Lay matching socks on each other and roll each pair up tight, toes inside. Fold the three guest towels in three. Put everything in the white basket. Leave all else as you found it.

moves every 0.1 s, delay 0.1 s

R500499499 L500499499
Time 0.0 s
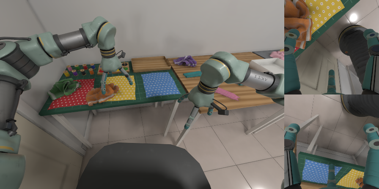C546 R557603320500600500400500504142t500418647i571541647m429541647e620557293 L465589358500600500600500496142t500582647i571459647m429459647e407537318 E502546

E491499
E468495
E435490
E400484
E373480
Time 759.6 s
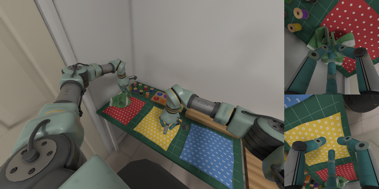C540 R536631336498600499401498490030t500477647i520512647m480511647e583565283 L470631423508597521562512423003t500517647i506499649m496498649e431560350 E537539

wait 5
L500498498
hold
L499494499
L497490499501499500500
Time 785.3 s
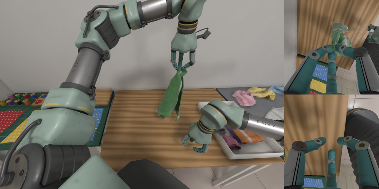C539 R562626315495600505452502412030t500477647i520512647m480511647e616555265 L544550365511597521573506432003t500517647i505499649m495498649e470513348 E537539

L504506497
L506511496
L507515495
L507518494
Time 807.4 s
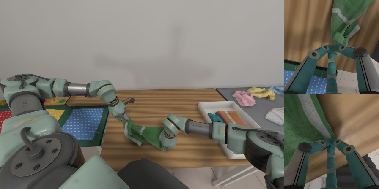C539 R534659324499600502535502406000t500487647i506500649m495501649e584572280 L475628352527596506569485430003t500517647i505500648m496498649e393557329 E537539

R500501499t500505500
Rt500506499
Rt500507499
Rt500507499
Rt500508499i494499497
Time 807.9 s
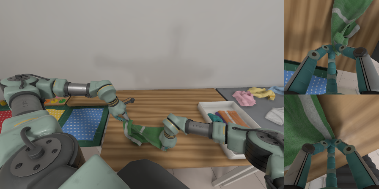C539 R534659324499600502535502406000t500490648i506501650m495502650e584572280 L475628352527596506569485430003t500517647i505500648m496498649e393557329 E537539

Rt500509498
Rt500508496i489496494m510495494
R501501498t500514492i481490488m518490488
Rt500520487i473486480m526485480
R501501498t500521487i472484478m527484478
hold
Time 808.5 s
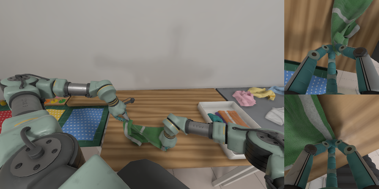C539 R534659324499600502535502406000t500493648i506502649m495503649e584572280 L475628352527596506569485430003t500517647i505500648m496498649e393557329 E537539

hold
hold
R500502499
hold
hold
R501501498
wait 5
R500502499
hold
hold
hold
L502502498
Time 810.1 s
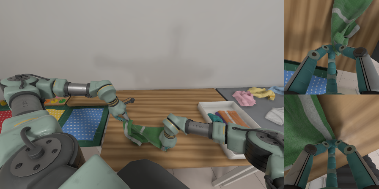C539 R534659324499600502535502406000t500494648i506502649m495503649e584572280 L475628352527596506569485430003t500517647i505500648m496498649e393557329 E537539

L503505496
L506509494499500500500
L507512493
L509515492498500500500
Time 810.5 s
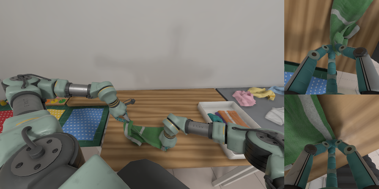C539 R534659324499600502535502406000t500494648i506502649m495503649e584572280 L476630351527596505569484430003t500517647i505500648m496498649e394557330 E537539

L510518491498500500500
L511519490498501500500
L512520490498501499500
L511518490498501499500
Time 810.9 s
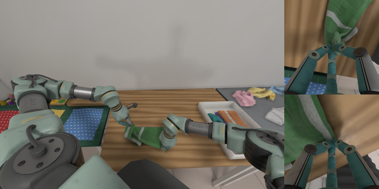C539 R534659324499600502535502406000t500494648i506502649m495503649e584572280 L479636348527596503569483430003t500517647i505500648m496498649e397559333 E537539

L510517491498500500500
L508514492498500500500
L507511493
hold
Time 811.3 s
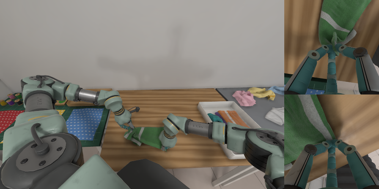C539 R534659324499600502535502406000t500494648i506502649m495503649e584572280 L482642346527596501569481430003t500517647i505500648m496498649e400561336 E537539

L502503497
hold
hold
hold
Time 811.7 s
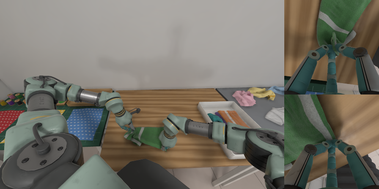C539 R534659324499600502535502406000t500494648i506502649m495503649e583572280 L482643345527596500569481430003t500517647i505500648m496498649e401562336 E537539

hold
Rt500508495i486493491m513492491
Rt500494499i504503500m495503500
hold
Rt500494499i504503500
R501501498t500494499i504504500m495503500
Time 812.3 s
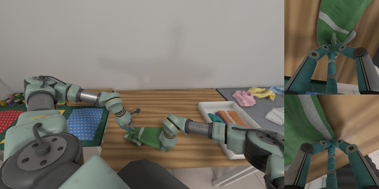C539 R534660324499600502535502406002t500489647i507503648m493504648e583572280 L482643345527596500569481430003t500517647i505500648m496498649e401562336 E537539

Rt500494499
Rt500494499i503503500m496503500
Rt500492500i502502500m498502500
Rt500490501
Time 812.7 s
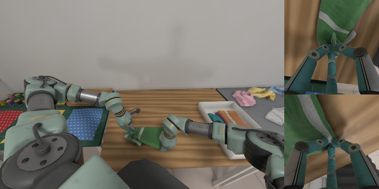C539 R534660323499600502535502406009t500482645i508504647m491505647e584572280 L482643345527596500569481430003t500517647i505500648m496498649e401562336 E537539

Rt500489501m499501500
Rt500489501
Rt500488501
Rt500488501
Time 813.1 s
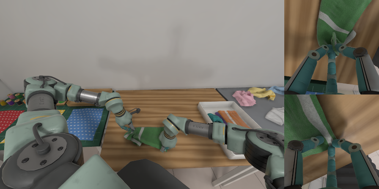C539 R534660323499600502535502406017t500470646i508504646m491505646e584573280 L482643345527596500569481430003t500517647i505500648m496498649e401562336 E537539

Rt500488500
Rt500492500
hold
hold
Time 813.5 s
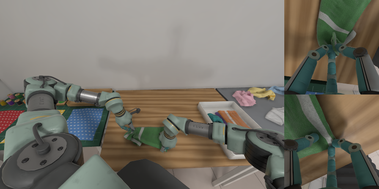C539 R534660323499600502535502406025t500459646i509504646m491505646e584573280 L482643345527596500569481430003t500517647i505500648m496498649e401562336 E537539

hold
R500500499499500499500
R500500499498500499500
R500501499497500498500
R500501499497500498500
R500502499497500498500
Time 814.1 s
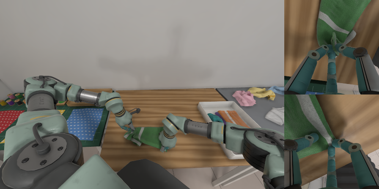C539 R534660324500600500535500406025t500459646i509504646m491505646e583572280 L482643345527596500569481430003t500517647i505500648m496498649e401562336 E537539

hold
R500501498
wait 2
Rt500504500i496498500m503498500
hold
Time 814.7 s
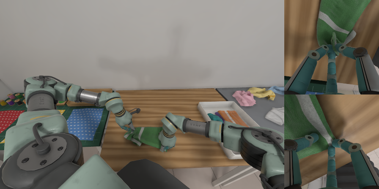C539 R534660324501600498535498406025t500459646i509504646m491505646e581572281 L482643345527596500569481430003t500517647i505500648m496498649e401562336 E537539

Rm504498500
Rt500504500i496498500m504498500
Ri496498500m504498500
Rt500504500i495498500m504498500
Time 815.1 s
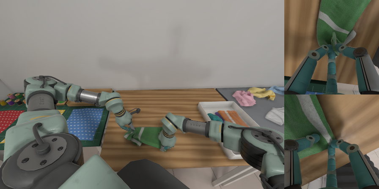C539 R534660324501600498535498406019t500462646i506503647m494503647e581572281 L482643345527596500569481430003t500517647i505500648m496498649e401562336 E537539

Rt500504501m505497500
R501501499t500504500i495498499m506497499
Rt500504501
Rt500505500
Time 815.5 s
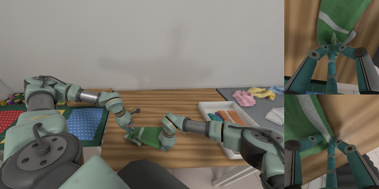C539 R534660324501600498535497406015t500466647i506501648m494502648e581572281 L482643345527596501569481430003t500517647i505500648m496498649e401562336 E537539

Rt500505500
R500501499t500506500
Rt500506500
Rt500506500
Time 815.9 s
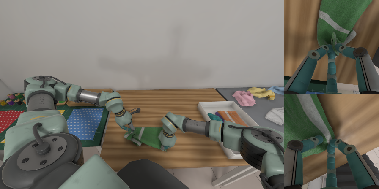C539 R534660324501600497535497406012t500471647i506501649m494502649e581572282 L482643345527596500569481430003t500517647i505500648m496498649e401562336 E537539

Rt500506500
R501501499t500506500
Rt500506500
Rt500506500
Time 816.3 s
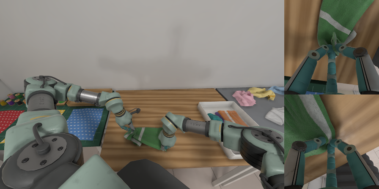C539 R534660323501600497535497406007t500477647i506501649m494502649e581572281 L482643345527596500569481430003t500517647i505500648m496498649e401562336 E537539

Rt500507500
Rt500507500
Rt500507499
Rt500503498i494498497
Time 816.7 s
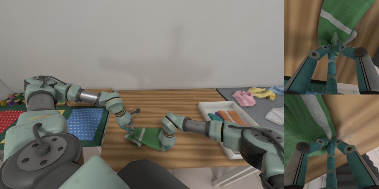C539 R534659324501600498535497406003t500483648i506501649m495502649e581572281 L482643345527596500569481430003t500517647i505500648m496498649e401562336 E537539

Rt500510495i485493491m515493491
Rt500516491i477488484m523488484
Rt500520490i472486479m527486479
hold
Ri473486479
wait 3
R500499498
R500496498
R500493499
R501489499
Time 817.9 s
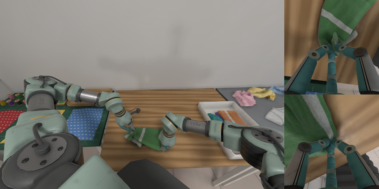C539 R534659323501600498535497406000t500486647i505502649m495500648e581572281 L482643345527596500569481430003t500517647i505500648m496498649e401562336 E537539

R501485499
R501483498
R501482499501500501500
R501482499502500501500
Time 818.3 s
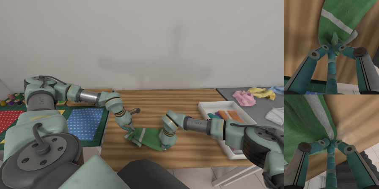C539 R534656323501600497535497406000t500486647i505502649m495500648e582569281 L482643345527596500569481430003t500517647i505500648m496498649e401562336 E537539

R502482500503500502500
R503482500
R505482501503499501500
R505482501502499501500
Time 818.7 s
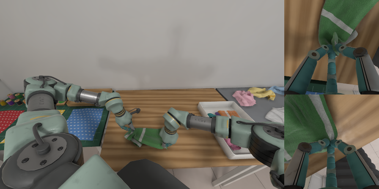C539 R535651324500600500535500406000t500486647i505502649m495500648e584566281 L482643345527596500569481430003t500517647i505500648m496498649e401562336 E537539

R506482501502499501500
R507483502502500501500
R507484502502500501500
R507486502502500501500
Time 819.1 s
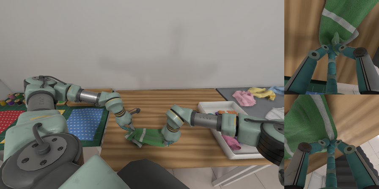C539 R536646325499600502536502407000t500486647i505502649m495500648e587562280 L482643345527596500569481430003t500517647i505500648m496498649e401562336 E537539

R506487501502500501500
R505489501502500501500
hold
hold
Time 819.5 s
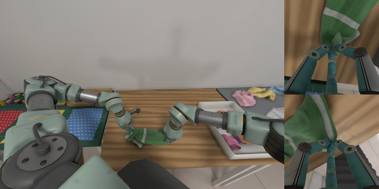C539 R538642325498600504536504407000t500486647i505502649m495500648e589560279 L482643345527596500569481430003t500517647i505500648m496498649e401562336 E537539

R501498499
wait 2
R502496499 L501495499501502500500
R504492500501499500500 L502491499502504501500
R506487502502499500500 L503486499503507502500
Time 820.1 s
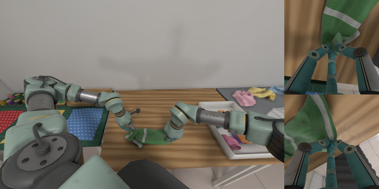C539 R539641326498600505536505407000t500486647i505502649m495500648e590559278 L482643345527596500569481430003t500517647i505500648m496498649e401562336 E537539

R508483503503498501500 L504483499504509502500
R510480505 L505480500504512503500
R511478506503498501500 L506478501505513503500
R511477506503498501500 L507477501505514504500
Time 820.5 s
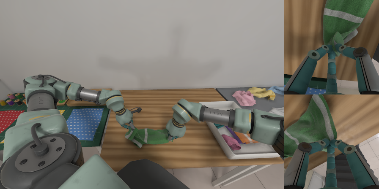C539 R541637327497600507537507407000t500486647i505502649m495500648e592556277 L483639345526597502563485424003t500517647i505500648m495498649e401561337 E537539

R511477507503498501500 L507476501506514504500
R512477508503498501500 L507476502506514504500
R513478508503498501500 L506476502506514503500
R513478508503498501500 L507477503506514503500
